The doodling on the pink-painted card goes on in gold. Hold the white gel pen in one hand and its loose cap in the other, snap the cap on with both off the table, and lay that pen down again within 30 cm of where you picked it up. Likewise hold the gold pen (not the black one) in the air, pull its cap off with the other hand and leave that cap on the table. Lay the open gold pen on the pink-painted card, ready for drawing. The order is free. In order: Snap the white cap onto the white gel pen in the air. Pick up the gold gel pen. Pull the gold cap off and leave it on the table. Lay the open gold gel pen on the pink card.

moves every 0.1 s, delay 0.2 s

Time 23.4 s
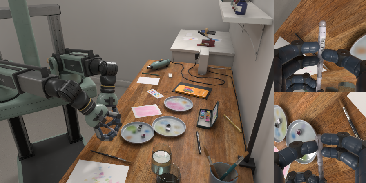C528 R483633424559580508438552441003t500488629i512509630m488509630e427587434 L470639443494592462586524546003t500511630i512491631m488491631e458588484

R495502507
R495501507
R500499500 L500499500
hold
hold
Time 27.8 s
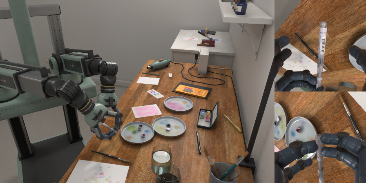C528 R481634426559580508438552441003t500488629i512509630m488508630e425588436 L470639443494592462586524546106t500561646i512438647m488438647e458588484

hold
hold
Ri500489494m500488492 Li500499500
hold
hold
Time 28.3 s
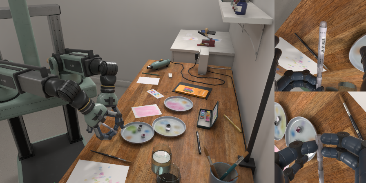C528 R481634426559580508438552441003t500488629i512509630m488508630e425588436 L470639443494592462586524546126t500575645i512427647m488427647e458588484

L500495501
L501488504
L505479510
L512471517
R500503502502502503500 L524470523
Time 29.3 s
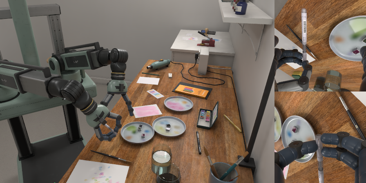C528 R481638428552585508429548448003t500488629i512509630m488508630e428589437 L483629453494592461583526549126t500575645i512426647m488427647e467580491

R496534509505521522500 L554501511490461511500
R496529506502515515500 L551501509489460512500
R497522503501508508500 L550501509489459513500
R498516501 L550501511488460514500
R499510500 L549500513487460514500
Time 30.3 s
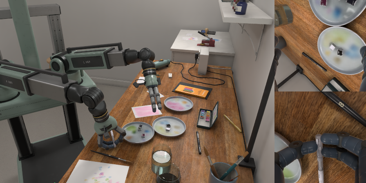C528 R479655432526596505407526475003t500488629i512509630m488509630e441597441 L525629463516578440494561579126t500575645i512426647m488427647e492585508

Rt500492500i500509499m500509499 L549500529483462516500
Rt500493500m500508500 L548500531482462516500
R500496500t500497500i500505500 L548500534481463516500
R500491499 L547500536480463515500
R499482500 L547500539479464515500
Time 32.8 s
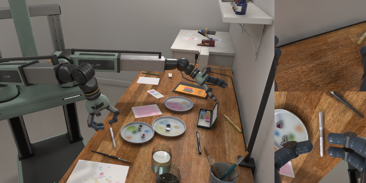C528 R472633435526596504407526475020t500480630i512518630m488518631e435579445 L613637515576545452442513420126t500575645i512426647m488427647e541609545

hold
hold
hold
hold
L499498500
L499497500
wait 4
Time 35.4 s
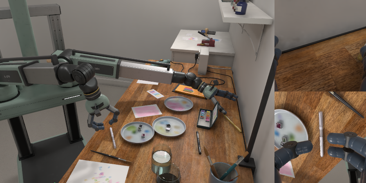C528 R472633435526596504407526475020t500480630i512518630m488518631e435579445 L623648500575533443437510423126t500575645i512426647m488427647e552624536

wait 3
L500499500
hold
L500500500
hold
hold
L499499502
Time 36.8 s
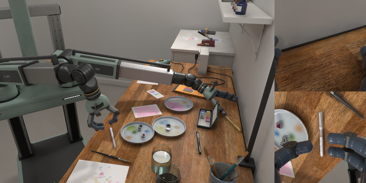C528 R472633435526596504407526475020t500480630i512518630m488518631e435579445 L623650501575533443437510423126t500576645i512426647m488427647e552626536

L495499521
L495500521
L495500520
L495500520
L495499521t500500501
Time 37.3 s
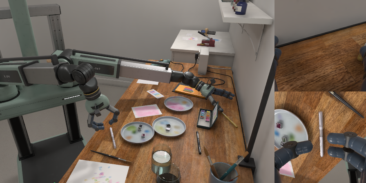C528 R472633435526596504407526475020t500480630i512518630m488518631e435579445 L621650508575533443437510423126t500575645i512426647m488427647e550626543

L495499521
L495500521
L495500521
L495500520
L495500520t500499500
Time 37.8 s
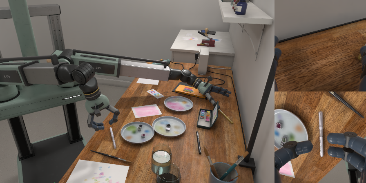C528 R472633435526596504407526475020t500480630i512518630m488518631e435579445 L619650517575533443437509423126t500576646i512426647m488427647e549626550

L496500521
L495500521
L495500521
L495500521t500499500
L495499521
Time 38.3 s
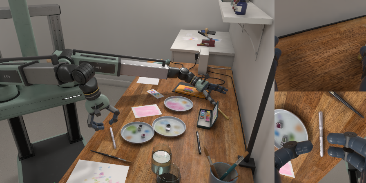C528 R472633435526596504407526475020t500480630i512518630m488518631e435579445 L618650524575533443437509423126t500575646i512426647m488427647e547626557

L495500520
L496500518
L497500516
L497500511
L498500506
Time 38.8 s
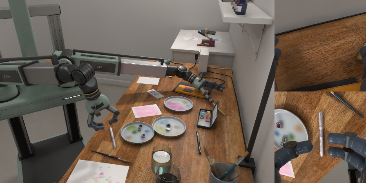C528 R472633435526596504407526475020t500480630i512518630m488518631e435579445 L616650532575533443437509423126t500575645i512426647m488427647e545626563

hold
hold
hold
hold
Lt500501500
L500498500500500500500
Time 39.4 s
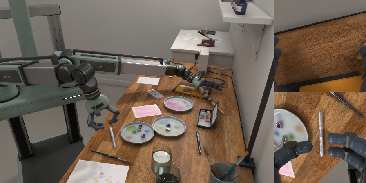C528 R472633435526596504407526475020t500480630i512518630m488518631e435579445 L615650535575533443437509423126t500575645i512426647m488427647e545626566

L500495500
L500492499501500499500t500494500i500506500m500506500
L500489499t500487500i500512500m500512500
L499486499i500511500m500512500
L499483498501500500500t500490500i500511500m500511500
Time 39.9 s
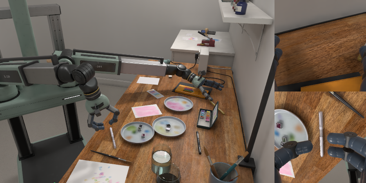C528 R472633435526596504407526475020t500480630i512518630m488518631e435579445 L616649535575533443437509423125t500572646i512430647m488431647e545625566

L499481495501501501500t500493500i500511500m500511500
L498482490502502502500t500494500i500511500m500511500
L497486486503503503500t500495500i500511500m500511500
L496490482505504503500t500494500i500511498m500511497
L496493480506505504500t500492499i500511493m500511492
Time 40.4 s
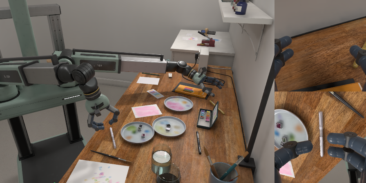C528 R472633435526596504407526475020t500480630i512518630m488518631e435579445 L615644534575534443437510423094t500558646i512447647m488447647e545620565

L495496478506505504500t500491499i500512487m500512486
L495498479506505505500t500491497i500512486m500512487
L494499478506505505500t500491494i500511491m500511492
L494499478507505505500t500491491i500511496m500510497
L494499478508505505500t500487487i500510499m500506499
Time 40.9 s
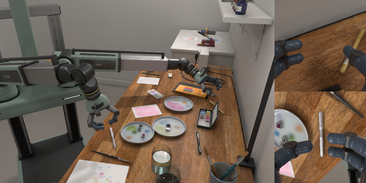C528 R472633435526596504407526475020t500480630i512518630m488518631e435579445 L614642526569543441431512428060t500545644i512468633m488469633e547614560

L493499479508505506500t500489490i500506499m500506499
L493499479509504506500t500492494i500505500m500506500
L492499479510504506500t500495498i500503500m500505500
L492498479511504507500t500495500
L491498479511503507500t500494500
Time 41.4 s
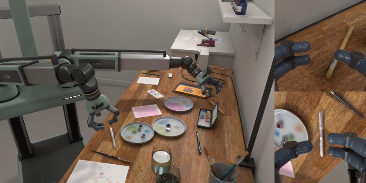C528 R472633435526596504407526475020t500480630i512518630m488518631e435579445 L612643518562553442426513434034t500529630i512478631m488478631e549609552

L491497479513503508500i500501499m500501499
L491496480513502507500t500495498i500503498m500503498
L492495483513502507500t500499500i500501500m500501500
L493496487511501505500t500497499i500503500m500502500
L495496492t500499500i500500501m500500501
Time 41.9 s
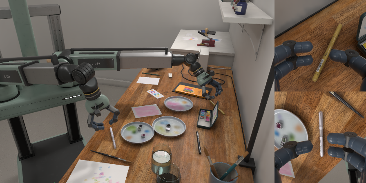C528 R472633435526596504407526475020t500480630i512518630m488518631e435579445 L608643510553568449422517440022t500521629i512482630m488482630e550602542

L497497496504500502500t500499501i500499501m500498501
L498498498t500500501
hold
Li500499500
hold
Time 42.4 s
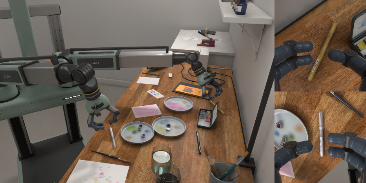C528 R472633435526596504407526475020t500480630i512518630m488518631e435579445 L607642507550574455421518442022t500520629i512482631m488481631e551598537

L500499499
L501503498
L504509496
L506516493
L508521492
L506521493
L504518496
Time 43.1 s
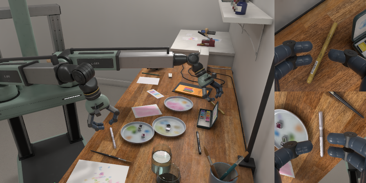C528 R472633435526596504407526475020t500480630i512518630m488518631e435579445 L607645506550574455421518442023t500520630i512481631m488481631e552600536

L501515498
L500513499
L500510499
L499507500t500499500i500501500m500501500
L499504500t500497499i500502499m500502499
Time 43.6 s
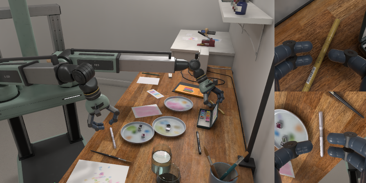C528 R472633435526596504407526475020t500480630i512518630m488518631e435579445 L609652505550574455421518442023t500520630i512481631m488481631e554606534

L499502500501500499500t500495500i500505500m500505500
L499500500501501498500t500499499i500502499m500502499
L499499499502502498500t500498500i500503500m500503500
Lt500500499i500501499m500501499
L500498500501502499500t500498500i500502500m500502500
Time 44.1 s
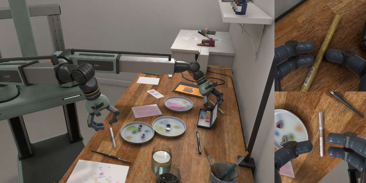C528 R472633435526596504407526475020t500480630i512518630m488518631e435579445 L609654505550574455421519442016t500517629i512484631m488484631e553608534

Lt500499500
Lt500501501i500499501m500499501
L499498500t500499500i500501500m500501500
Lt500499500i500500501
Lt500499500i500501500m500501500
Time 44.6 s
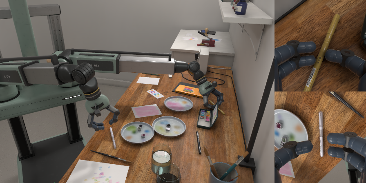C528 R472633435526596504407526475020t500480630i512518630m488518631e435579445 L609654505550574455420521444013t500516629i512486630m488486630e554608534

L499499499
L499500499
hold
L499501500t500496500i500505500m500505500
hold
L499500500t500496500i500505500m500505500
Lt500496500i500505500m500505500
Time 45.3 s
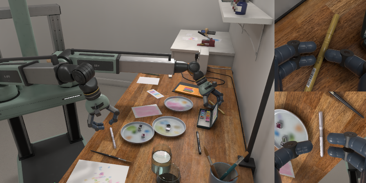C528 R472633435526596504407526475020t500480630i512518630m488518631e435579445 L609655505550574455420521444011t500514629i512487631m488487631e553608534

Li500505500m500505500
Lt500501500i500500499m500501500
L499500499t500499498i500500498m500502498
Lt500498497i500501498m500503497
Lt500498498m500503498
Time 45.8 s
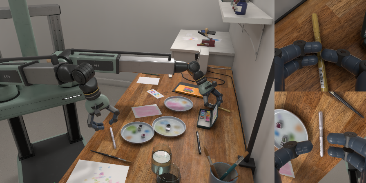C528 R472633435526596504407526475020t500480630i512518630m488518631e435579445 L609654505551574455420521444002t500510630i512494631m488490631e553608534

Lt500497499i500502500m500504499
hold
L500500499
hold
hold
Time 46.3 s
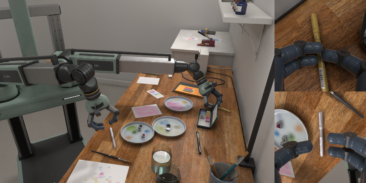C528 R472633435526596504407526475020t500480630i512518630m488518631e435579445 L609654505550574455420521444001t500510629i512495629m488489630e553608534

Rt500496500i500505500m500505500 L500497499
L499492499
Rt500496500 L497482500
L495471501t500498499
L491461502t500499499i500499501m500503499
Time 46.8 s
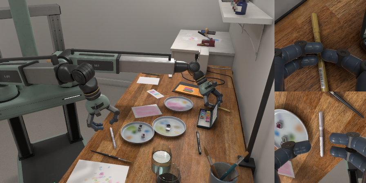C528 R472633435526596504407526475026t500478630i512521630m488522631e435579445 L609654505550574455420521444000t500510629i512496629m488490631e553608534

L488455502
L484452501
L481450498t500498499
L475452490501502499500
L469455480501503499500
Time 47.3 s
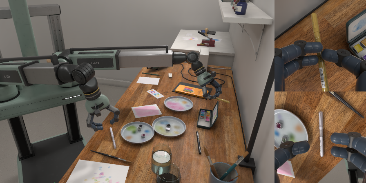C528 R472633435526596504407526475030t500476630i512523630m488523631e435579445 L606641505550574455420521444001t500511629i512495630m488490631e550597535

L462463467501505498500
L457471457502506498500
L453479450502506497500
L450482446502507497500
L447485446502507496500
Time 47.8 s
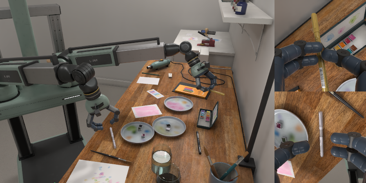C528 R472633435526596504407526475030t500476630i512523630m488523631e435579445 L593624495550573454418523448001t500511629i512495630m488490631e539584528

R500499498500500499500 L446486447502508496500
R503500489502499495500 L444487449502508496500
R506500477503498489500 L443489450502508496500
R508500461504498481500 L442491450502508496500
R509499448504499476500 L442493450502509496500
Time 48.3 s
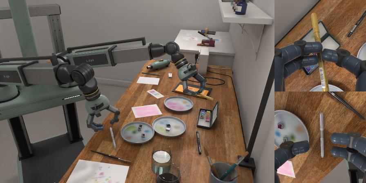C528 R473633434528596505407529475030t500476630i512523630m488523631e435579444 L572619475549572451414529457001t500511629i512495630m488490631e521580513

R507496439503501473500 L442495451501509496500
R504493435501502472500 L442498451501509495500
R499490433499504473500 L441500451500509495500
R495489435498506475500 L441502451500509495500
R493490444498506479500 L441504451500510495500
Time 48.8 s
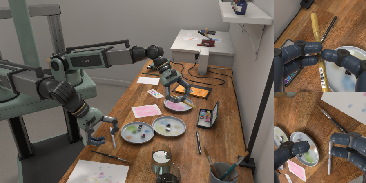C528 R477632413556582509421557476030t500476630i512523630m488523631e425584426 L550617456548570447412535468001t500511629i512495630m488490631e501579500

R493491457498506484500 L441506452500510495500
R495494473 L441508453500510495500
L441509453500510495500
R498498495499501498500 L440510454499510494500
L440511455499510494500
